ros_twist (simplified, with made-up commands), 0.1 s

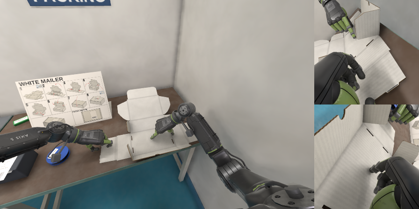R 478 -182 863, 19 -3 -98, 10 99 -1, 73, tips 15 -13 123, 15 108 123, 6 44 74, -10 40 66, -22 39 60. L 497 125 865, 7 -19 -98, 11 98 -18, 22, tips 17 -21 106, 17 -72 108, 7 -44 74, -10 -40 66, -21 -40 59. Base. Head -18 40. Camera 100 -26 1426, 73 -24 -64, -31 -95 0

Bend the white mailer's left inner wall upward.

right_twist: {linear: {x: 0.000, y: 0.000, z: 0.000}, angular: {x: 0.00, y: 0.00, z: 0.00}}
right_gripper: {position: 0.058}
right_thumb: {thumb_x: 0.000, thumb_y: 0.000, thumb_z: 0.000}
right_index: {index_x: 0.000, index_y: 0.000, index_z: 0.000}
right_middle: {middle_x: 0.000, middle_y: 0.000, middle_z: 0.000}
right_ring: {ring_x: 0.000, ring_y: 0.000, ring_z: 0.000}
right_little: {little_x: 0.000, little_y: 0.000, little_z: 0.000}
left_twist: {linear: {x: 0.000, y: 0.000, z: 0.000}, angular: {x: 0.00, y: 0.00, z: 0.00}}
left_gripper: {position: 0.022}
left_thumb: {thumb_x: 0.000, thumb_y: 0.000, thumb_z: 0.000}
left_index: {index_x: 0.000, index_y: 0.000, index_z: 0.000}
left_middle: {middle_x: 0.000, middle_y: 0.000, middle_z: 0.000}
left_ring: {ring_x: 0.000, ring_y: 0.000, ring_z: 0.000}
left_little: {little_x: 0.000, little_y: 0.000, little_z: 0.000}
cmd_vel: {linear: {x: 0.000, y: 0.000}, angular: {z: 0.00}}
head: {pan: 0.00, tilt: 0.00}
